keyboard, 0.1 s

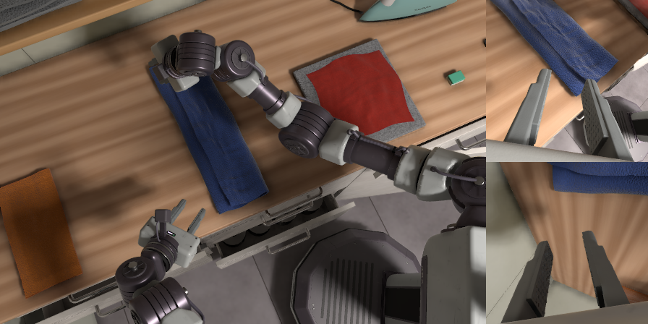R -200 954 484, -49 83 26, 46 51 -73, 36. L -107 958 160, 34 62 71, 90 0 -43, 36. Camera 1097, 0 96 27, 100 0 0

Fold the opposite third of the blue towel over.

esc
